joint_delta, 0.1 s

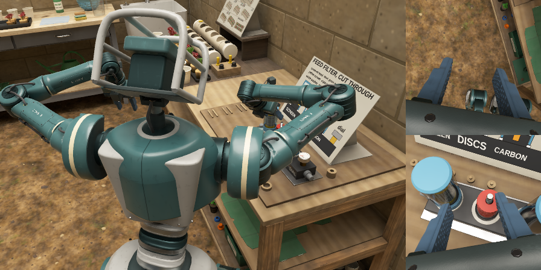R joints 110 46 -110 116 -122 92 98, 519 -265 178, 55 -42 -72, -51 -85 11, 53. L joints 118 69 -95 126 -86 90 57, 406 272 235, 34 0 -94, 0 -100 0, 51. Torso joints 333. Base. Camera -613 -270 834, 81 20 -55, 22 -98 -4

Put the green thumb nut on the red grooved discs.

R514487507500572431322500 L499500500500500499500500 B500500500
